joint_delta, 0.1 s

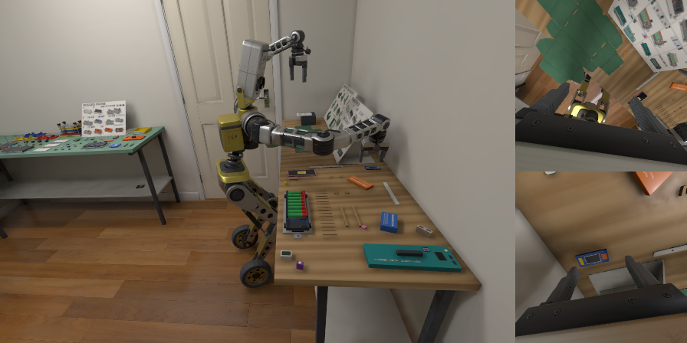R joints 83 51 -75 63 -85 89 123, 556 -352 57, 9 25 -97, -93 36 1, 84. L joints 157 14 -119 70 -28 108 -119, 358 80 408, 0 0 -100, 21 -98 0, 110. Torso joints 311. Base. Camera -197 -1299 612, 17 87 -46, 97 -24 -9

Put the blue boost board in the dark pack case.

R487469496451493482478500 B500500500
